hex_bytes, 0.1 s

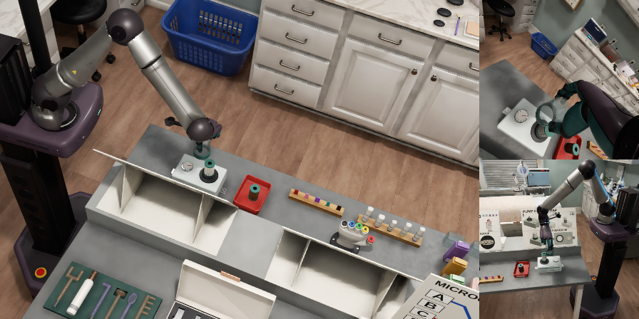R 23 1454 1141, 0 100 0, 26 0 97, 46, tips 14 17 124, 25 78 125, 6 78 125, -10 42 56, -22 42 51. Base. Camera 2514, 8 80 59, 99 -10 0

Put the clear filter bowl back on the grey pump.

79B7C1801800800800ACD800800800800800800800800800800800800800800800800800800
